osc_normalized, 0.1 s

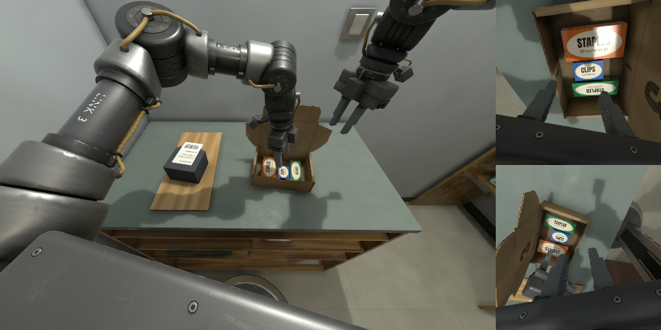R 539 -128 270, -10 13 -99, -77 -64 0, 30. L 532 -1 123, -4 -19 -98, 97 -24 1, 60. Base. Head 14 49. Camera 125 18 532, 63 16 -76, 25 -97 0

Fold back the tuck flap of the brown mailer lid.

[0.150, 0.120, 0.018, 0.131, 0.062, -0.233, 0.46, -0.050, 0.052, 0.079, 0.037, -0.023, -0.277, -0.05, 0.000, 0.000, 0.000, 0.000, 0.000]
